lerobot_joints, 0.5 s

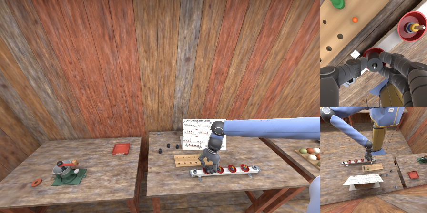R joints 89 73 -115 121 -68 -13 -78, 517 -474 100, -3 0 -100, -83 -55 3, 20, tips 0 -22 176, 15 20 178, -15 20 178. Torso joints 897. Base. Camera 143 -31 889, 85 -20 -50, -23 -97 0
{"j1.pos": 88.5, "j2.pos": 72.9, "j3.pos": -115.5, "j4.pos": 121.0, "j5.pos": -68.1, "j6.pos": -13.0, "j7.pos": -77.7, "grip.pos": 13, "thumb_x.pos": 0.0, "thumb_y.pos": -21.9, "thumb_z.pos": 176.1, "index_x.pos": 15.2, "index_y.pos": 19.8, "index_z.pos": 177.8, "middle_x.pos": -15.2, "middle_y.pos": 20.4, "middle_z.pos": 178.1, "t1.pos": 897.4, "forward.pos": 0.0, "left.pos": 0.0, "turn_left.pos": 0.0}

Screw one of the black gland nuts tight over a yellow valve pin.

{"j1.pos": 87.0, "j2.pos": 74.4, "j3.pos": -113.6, "j4.pos": 121.1, "j5.pos": -67.0, "j6.pos": -13.1, "j7.pos": -23.3, "grip.pos": 3, "thumb_x.pos": 0.0, "thumb_y.pos": -9.0, "thumb_z.pos": 171.1, "index_x.pos": 15.2, "index_y.pos": 9.9, "index_z.pos": 174.6, "middle_x.pos": -15.2, "middle_y.pos": 8.8, "middle_z.pos": 174.1, "t1.pos": 897.3, "forward.pos": 0.0, "left.pos": 0.0, "turn_left.pos": 0.0}
